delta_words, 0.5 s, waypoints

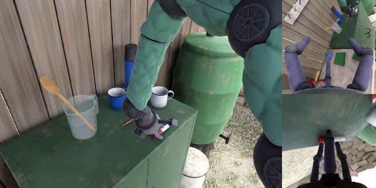R 84 573 588, 39 82 41, -35 -28 89, 42. L -240 218 -65, 6 16 99, 92 37 -11, 102. Camera 595, 1 55 83, 100 -2 0

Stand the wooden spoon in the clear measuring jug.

R right 1 down 1 away 1 tipaway 0 close 41 L right 0 tipaway 0
